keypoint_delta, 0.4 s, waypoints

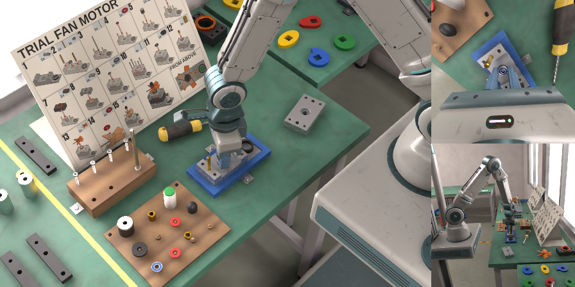R 20 1074 808, -1 100 -1, -23 0 97, 21. Base. Camera 1117, 0 78 62, 100 0 0

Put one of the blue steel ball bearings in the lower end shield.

R500503500495499520505499480 B500500500
